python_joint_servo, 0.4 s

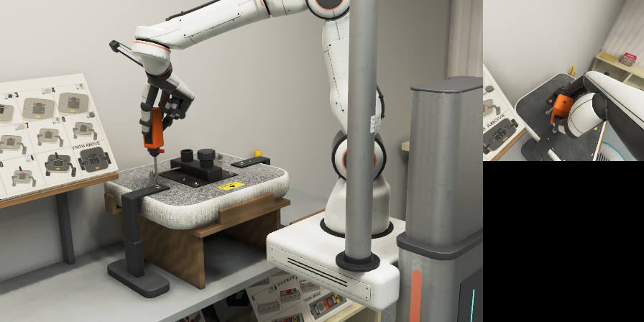R joints -39 5 104 -71 84 108, 585 206 435, 37 12 -92, 34 -94 2, 35, tips 22 37 177, 34 94 178, 9 94 177, -14 61 79, -31 59 72. Torso joints 542. Base. Camera -692 1026 748, 72 -64 -27, -67 -74 -3
arm.servo_j([-0.677, 0.081, 1.822, -1.231, 1.468, 1.891])
arm.gripper.move(0.035)
arm.move_thumb(0.022, 0.037, 0.177)
arm.move_index(0.034, 0.094, 0.178)
arm.move_middle(0.009, 0.094, 0.177)
arm.move_ring(-0.014, 0.061, 0.079)
arm.move_little(-0.031, 0.059, 0.072)
torso.move(0.542)
base.move(0.000, 0.000, 0.000)

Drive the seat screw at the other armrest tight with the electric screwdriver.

arm.servo_j([-0.674, 0.088, 1.830, -1.227, 1.460, 1.898])
arm.gripper.move(0.020)
arm.move_thumb(0.025, 0.077, 0.163)
arm.move_index(0.032, 0.074, 0.172)
arm.move_middle(0.008, 0.077, 0.171)
arm.move_ring(-0.015, 0.060, 0.079)
